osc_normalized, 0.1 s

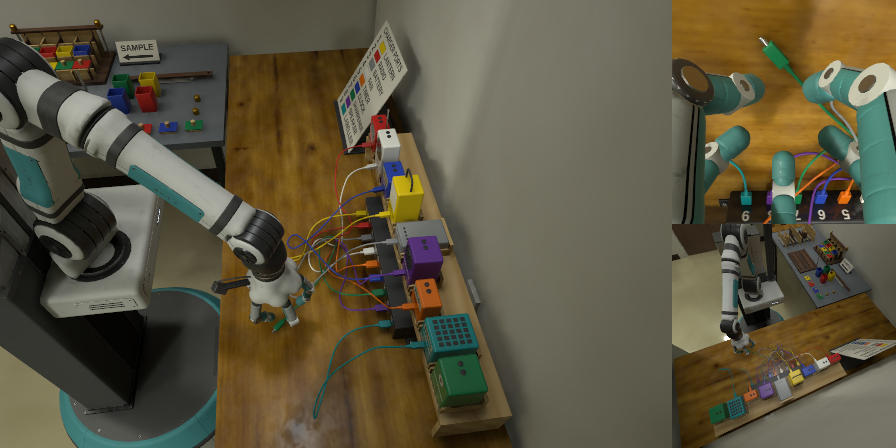R 465 -179 91, 8 6 -99, 76 64 10, 52, tips 0 -34 146, 32 -11 147, 20 27 147, -20 27 147, -32 -10 146. Base. Camera 509 -632 906, 9 62 -78, 99 -13 1

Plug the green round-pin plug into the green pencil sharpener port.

[-0.014, 0.008, -0.027, -0.009, 0.005, 0.032, 0.34, 0.000, 0.000, 0.000, 0.000, 0.000, 0.000, 0.000, 0.000, 0.000, 0.000, 0.000, 0.000, 0.000, 0.000, 0.000, 0.000, 0.000, 0.000]
